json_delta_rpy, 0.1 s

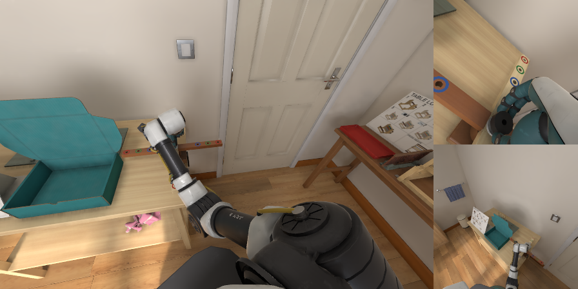R 600 -254 108, 0 1 -100, 91 -41 0, 25, tips 15 27 124, 24 67 126, 6 67 125, -10 41 56, -22 41 51. Base. Head -40 42. Camera 83 -56 622, 53 -48 -70, -64 -77 4

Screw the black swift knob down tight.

{"arm": {"position": {"x": 0.4, "y": -0.5, "z": 0.0}, "rotation": {"roll": -0.4, "pitch": 0.3, "yaw": -11.7}, "grip": 0.10}}
